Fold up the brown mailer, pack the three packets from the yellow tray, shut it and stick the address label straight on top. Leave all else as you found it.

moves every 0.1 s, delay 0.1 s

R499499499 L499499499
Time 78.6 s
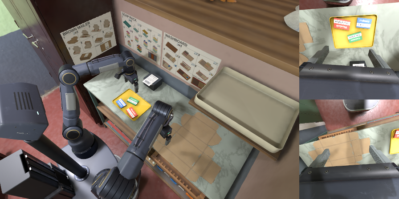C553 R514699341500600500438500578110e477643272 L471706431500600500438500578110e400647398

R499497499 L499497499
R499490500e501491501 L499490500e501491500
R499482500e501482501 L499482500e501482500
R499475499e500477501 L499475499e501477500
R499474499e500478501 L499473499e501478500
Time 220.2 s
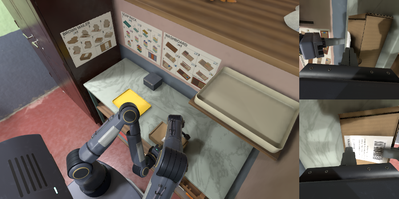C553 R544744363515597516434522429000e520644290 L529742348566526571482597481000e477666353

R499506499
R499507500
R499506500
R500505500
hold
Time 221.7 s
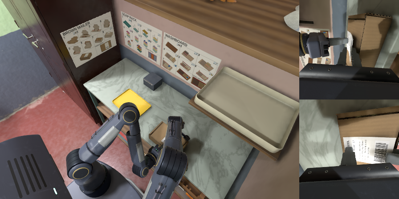C553 R544746363515597516434523429000e520645290 L528742347566527571481596481012e477666353

R499503499500500500532 L486493493496500503500
R499497498 L481489505493500506500
R497492496 L475485517490500509500
R490490490498500502500 L471482523488499511500
R482492482496500504500e495490491 L470481523488500512540
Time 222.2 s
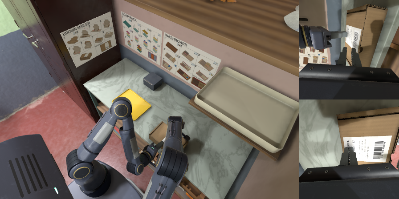C553 R543744362515598516434522429016e520643288 L518737349562542566471591469012e458651359

R477497475495500505500 L471482524488500512540
R476501474495500505500 L471483528487500512540
R483505481496500504500 L472483529487500511540
R491509489 L475483528488500510537
R496512495499500501500 L485488517493500506500
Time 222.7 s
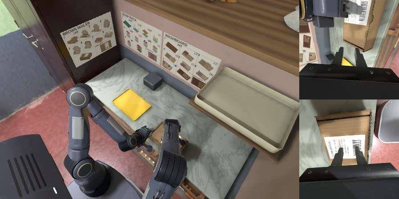C553 R533745352508599508432511427032e518640285 L503728364550568554454574451045e419633352

R499511498 L496495505
R500507499
R500507499499500501500
R501507499495500504500
R500507499491500507500
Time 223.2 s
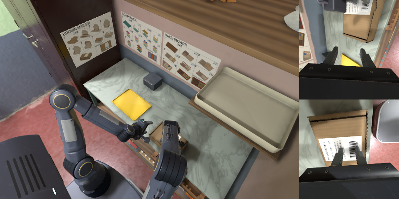C553 R532747351506600507432510427032e519640286 L501726367547572551451570448060e416632350

R500506499493500506500
R500504499498500502503
R499495498 L499499499
R499483497500500500538
R501471495501500500500
